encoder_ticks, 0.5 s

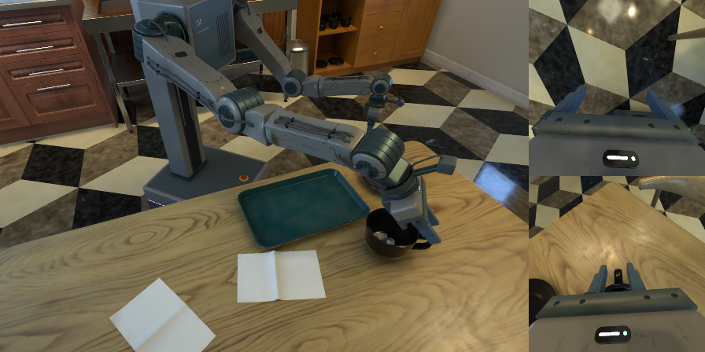R joints 77 21 24 24 -65 -28, 922 -496 839, 66 8 -75, 11 -99 -1, 35. L joints 43 0 60 0 -103 0, 724 239 575, 0 0 -100, 0 -100 0, 110. Torso joints 510. Camera 789 -983 1330, -32 68 -67, 91 41 -2
2924,2291,2325,2319,1309,1728,35,2541,2047,2727,2047,878,2048,110,510

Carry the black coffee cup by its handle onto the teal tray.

2905,2289,2321,2334,1351,1716,36,2541,2047,2726,2047,878,2048,110,510
